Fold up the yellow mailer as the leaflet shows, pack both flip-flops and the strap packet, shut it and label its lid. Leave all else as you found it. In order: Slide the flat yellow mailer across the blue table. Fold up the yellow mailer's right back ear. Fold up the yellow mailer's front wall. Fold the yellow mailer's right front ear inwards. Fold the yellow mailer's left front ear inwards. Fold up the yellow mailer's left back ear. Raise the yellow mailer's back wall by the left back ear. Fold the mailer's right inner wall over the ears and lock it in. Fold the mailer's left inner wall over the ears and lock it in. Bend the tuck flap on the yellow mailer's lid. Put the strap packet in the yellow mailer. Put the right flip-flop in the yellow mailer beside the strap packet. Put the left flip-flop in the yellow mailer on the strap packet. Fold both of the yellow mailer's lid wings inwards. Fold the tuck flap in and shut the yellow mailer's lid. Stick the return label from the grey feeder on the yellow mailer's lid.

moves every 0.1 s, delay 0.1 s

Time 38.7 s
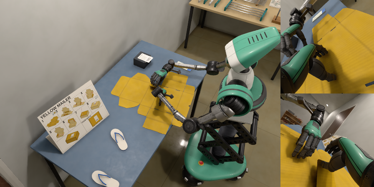C548 R532856587454570446455429446035t516522624i521572625m504572625r488572622l472574609e642832612 L542866559499600501464501407080t515500625i521406625m504404625r488405622l472405607e583827474

Lt500499500
R499501501t499499501
hold
hold
R498502501 Lm499494500
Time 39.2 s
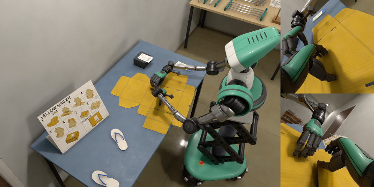C548 R532856587454570446455429446036t515521625i521572625m504572625r488572622l472574609e642831612 L542866560499600502464501407081t515501624i521406625m504405626r488405622l472405607e583827474

R498502502
Lm499495500
Rt500500499 Lm499495501
hold
hold
